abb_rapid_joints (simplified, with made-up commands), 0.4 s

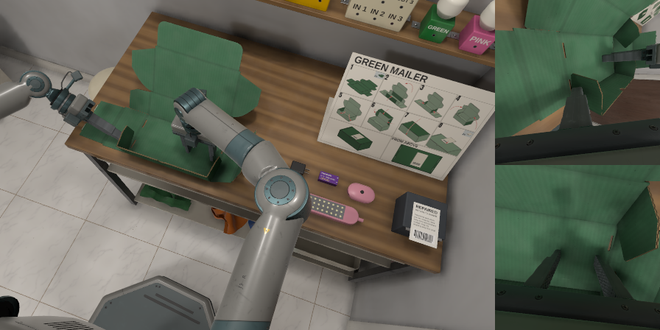R joints 96 2 -106 72 101 -77 63, 653 71 735, 0 0 -100, 9 -100 0, 70. L joints 60 67 -65 94 125 -66 19, 584 308 763, 7 -77 -64, 6 -64 77, 0. Torso joints 517. Base. Camera 280 -209 1659, 39 13 -91, 41 -91 5
T_ROB_R: MoveAbsJ [95.7,2.0,-106.2,71.9,100.5,-76.5,62.6], v10, fine, tool0;
T_ROB_R: g_MoveTo 70.3;
T_ROB_L: MoveAbsJ [60.4,66.5,-65.2,94.4,125.1,-65.8,19.4], v10, fine, tool0;
T_ROB_L: g_MoveTo 0.0;
Set_torso [517.1];
Set_base [0.0,0.0,0.0];

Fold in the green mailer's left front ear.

T_ROB_R: MoveAbsJ [94.5,1.7,-106.9,71.5,99.7,-75.5,62.6], v20, fine, tool0;
T_ROB_L: MoveAbsJ [60.1,64.5,-66.6,102.4,119.6,-59.0,28.3], v200, fine, tool0;
T_ROB_L: g_MoveTo 0.5;
Set_torso [516.2];
Set_base [0.1,0.0,0.0];
